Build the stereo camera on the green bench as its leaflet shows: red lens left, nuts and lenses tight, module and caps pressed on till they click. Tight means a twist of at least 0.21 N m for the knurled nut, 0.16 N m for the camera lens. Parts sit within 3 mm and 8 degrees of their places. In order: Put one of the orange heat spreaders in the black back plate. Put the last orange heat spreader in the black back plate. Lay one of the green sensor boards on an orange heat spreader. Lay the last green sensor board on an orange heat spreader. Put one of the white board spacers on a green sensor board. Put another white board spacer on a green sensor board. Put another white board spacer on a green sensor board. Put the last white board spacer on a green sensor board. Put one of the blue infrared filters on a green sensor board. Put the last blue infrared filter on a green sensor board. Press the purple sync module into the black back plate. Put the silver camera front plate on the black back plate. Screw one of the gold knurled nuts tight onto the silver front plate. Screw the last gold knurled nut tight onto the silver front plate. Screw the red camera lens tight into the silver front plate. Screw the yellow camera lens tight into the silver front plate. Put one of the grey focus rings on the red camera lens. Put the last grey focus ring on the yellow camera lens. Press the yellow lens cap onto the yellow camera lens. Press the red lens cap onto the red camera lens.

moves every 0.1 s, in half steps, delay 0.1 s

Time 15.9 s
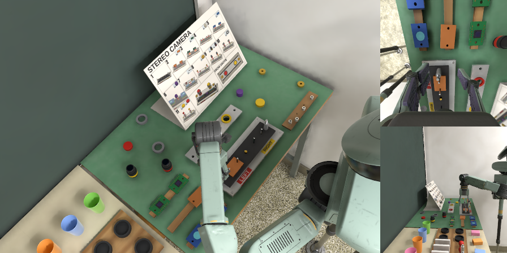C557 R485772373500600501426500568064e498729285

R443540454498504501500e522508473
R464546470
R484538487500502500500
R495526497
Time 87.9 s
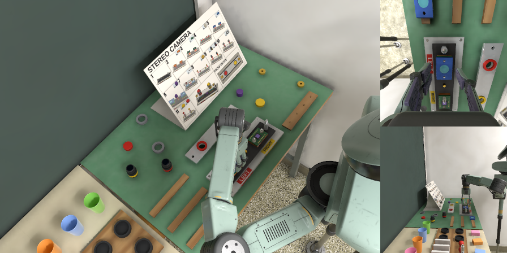C557 R503773385500600501424499565057e494720296

R470486428
R465500416499498498500
R461510412
R460516410e565522428
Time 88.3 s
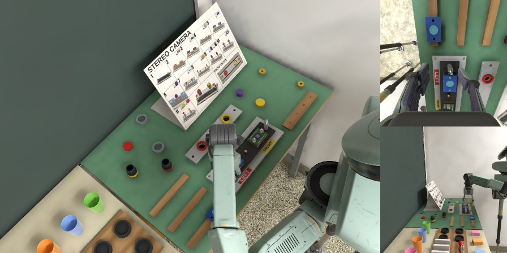C557 R496771369500600501424500565065e502725282

R463524413e574504436
R468532422e564516445
R476542444
R484546466
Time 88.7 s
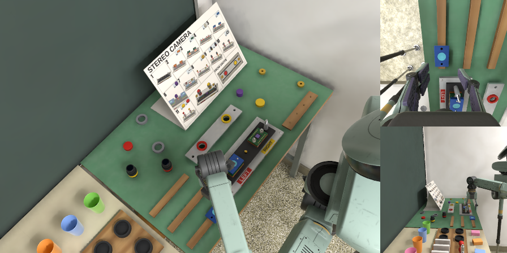C557 R488777351501600501424500565065e516730268

R493536485
R499522496
R500510500
R498506501
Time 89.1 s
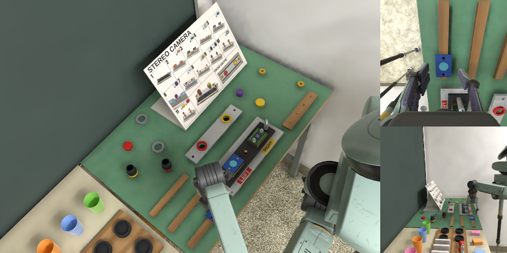C557 R487784348501600500424500565065e519735265

hold
R500500500
hold
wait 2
R500510500
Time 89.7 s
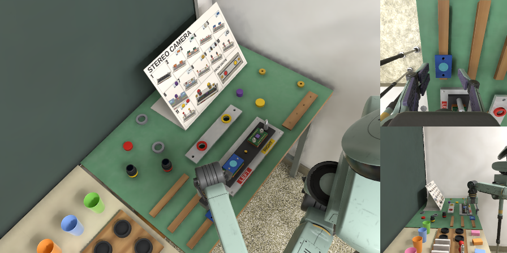C557 R487784348500600500424500565065e519735265

R503520500
R503526500
R500530500
R499524498
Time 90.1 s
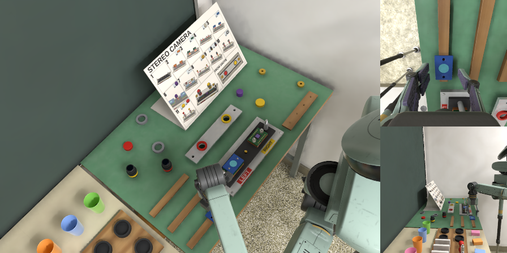C557 R487788348500600500424500565065e519737264

R500514500
R500506500
hold
hold
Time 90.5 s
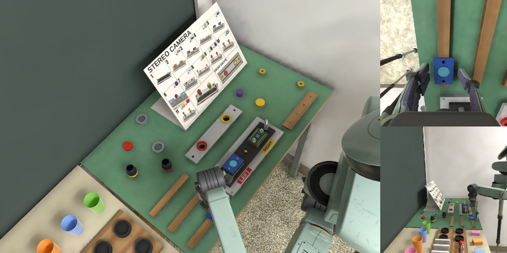C557 R487792348500600500424500565065e518739264

R500500500500498500470
hold
hold
hold
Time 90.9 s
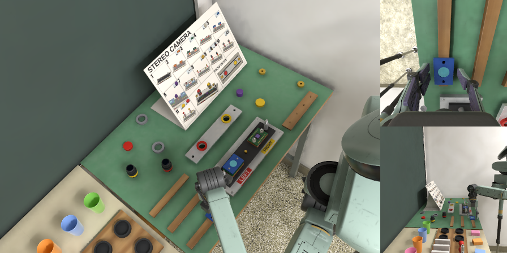C557 R487792348500600500423500564059e518739264

hold
hold
hold
hold
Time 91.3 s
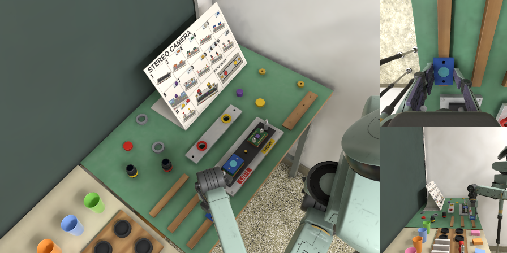C557 R487792348500600500423500564044e518739264

hold
hold
R501488502
R501472502
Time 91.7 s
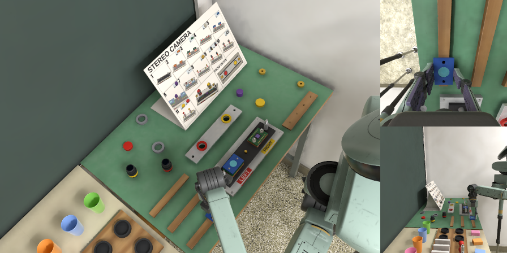C557 R487792348500600500423500564043e518739264

R504450507
R510436518
R521436534
R533442554
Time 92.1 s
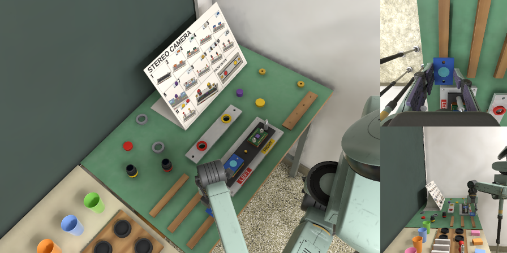C557 R488782350500600500423500564043e518734266

R543458571
R550470583500502500500
R553480589
R553486589e442468576
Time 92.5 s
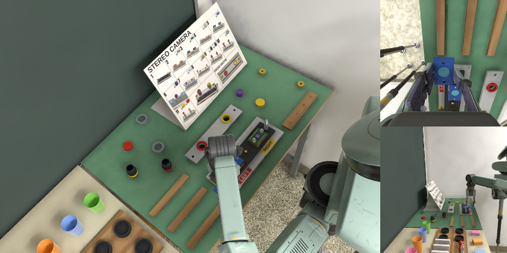C557 R497772365499600499423500564043e509722277

R554490591e435482587
R553490589e433494597
R555490592e436496607
R554492591e443500612
